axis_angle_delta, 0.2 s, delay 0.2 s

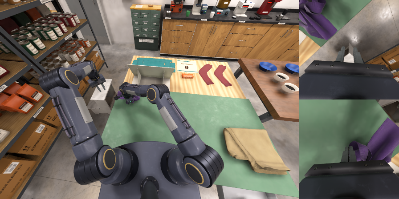R 544 189 827, 9 6 -99, 83 54 11, 2. L 590 397 957, 0 -1 -100, -63 78 0, 26. Base. Head 0 55. Camera 46 2 1589, 57 0 -82, 0 -100 0

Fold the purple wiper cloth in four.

right position: -1.1 -0.6 0.5; rotation: -0.24 0.49 -0.83 3.1; gripper: 0.4
left position: 0.0 0.0 0.0
